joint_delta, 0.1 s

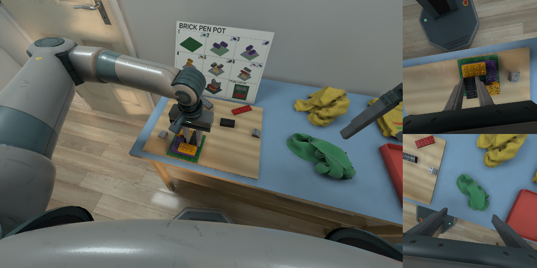R joints 99 83 -75 134 108 -106 54, 369 -419 237, 0 0 -100, 0 -100 0, 128. L joints 85 25 -94 129 82 -88 92, 423 54 56, 0 0 -100, 21 98 0, 30. Torso joints 615. Camera 124 3 567, 55 4 -84, 7 -100 0

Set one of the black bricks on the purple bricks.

R499499499498499500499500 L485500488494479506496490
